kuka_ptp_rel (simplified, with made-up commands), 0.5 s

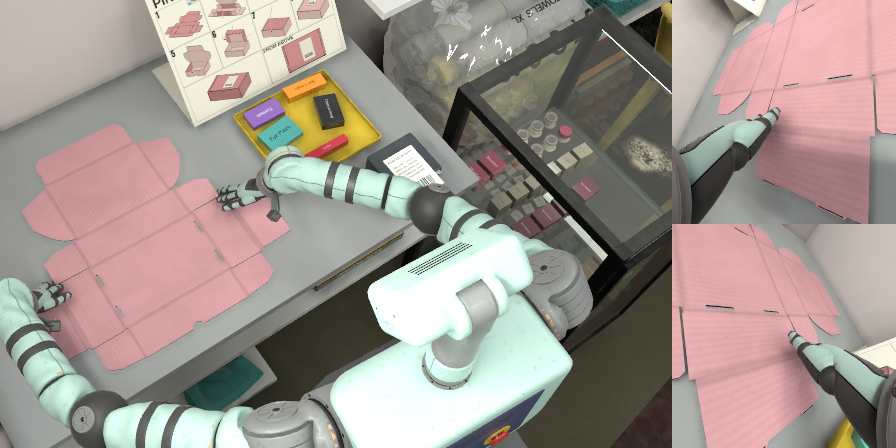R joints 64 12 -51 52 68 -71 30, 579 10 856, -15 -10 -98, 80 57 -18, 24, tips 46 87 62, 23 119 83, 2 129 85. L joints 46 54 -29 46 100 -81 -21, 540 479 865, -25 16 -96, -81 51 29, 26, tips 47 -87 63, 23 -121 81, 2 -129 85. Torso joints 300. Base. Camera -184 380 2340, 39 -30 -87, -50 -86 7

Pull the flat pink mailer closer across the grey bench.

R: PTP_REL {A1 -3.88, A2 6.86, A3 -0.41, A4 15.60, A5 7.59, A6 -13.17, A7 2.48}
R: GRIP(22.8)
R: SET_middle({middle_x 0.9, middle_y -1.6, middle_z 1.5})
L: PTP_REL {A1 -5.60, A2 6.33, A3 -1.55, A4 16.23, A5 3.35, A6 -9.37, A7 2.95}
L: GRIP(26.3)
L: SET_middle({middle_x -1.1, middle_y 0.7, middle_z 0.6})
